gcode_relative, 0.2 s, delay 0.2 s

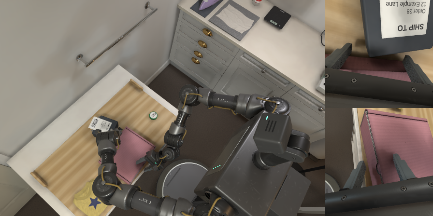R 389 191 893, 41 60 -69, 84 5 54, 59. L 626 178 879, 27 -15 -95, 5 -98 17, 110. Base. Camera 285 370 2136, 18 -39 -91, -78 -62 11

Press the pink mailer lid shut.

T1 G91 G1 X-6.5 Y-0.6 Z18.9 A0.0 B0.0 C0.0 S59.1
T2 G91 G1 X4.5 Y0.7 Z24.5
